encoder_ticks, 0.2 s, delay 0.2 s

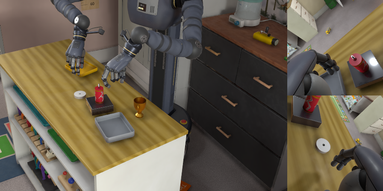R joints 80 39 -90 104 -129 62 -124, 578 -97 76, 1 0 -100, 95 31 1, 50, tips 15 15 124, 24 80 126, 6 80 125, -10 40 66, -21 39 59. L joints 62 27 -39 76 53 -79 1, 684 183 148, 0 0 -100, -89 46 0, 50, tips 15 -15 124, 24 -79 125, 6 -79 125, -10 -40 66, -22 -39 60. Torso joints 625. Camera 1821 978 960, -73 -42 -53, -52 85 4
2957,2489,1022,3228,575,2751,635,50,15,15,124,24,80,126,6,80,125,-10,40,66,-21,39,59,2753,2361,1607,2916,2647,1149,2063,50,15,-15,124,24,-79,125,6,-79,125,-10,-40,66,-22,-39,60,625

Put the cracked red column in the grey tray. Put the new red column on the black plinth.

2966,2649,1034,3438,559,2823,717,50,15,15,124,23,80,126,6,80,125,-10,41,66,-21,39,60,2783,2265,1570,2856,2578,1167,2129,49,15,-14,124,23,-80,125,6,-79,125,-10,-40,66,-21,-40,59,625
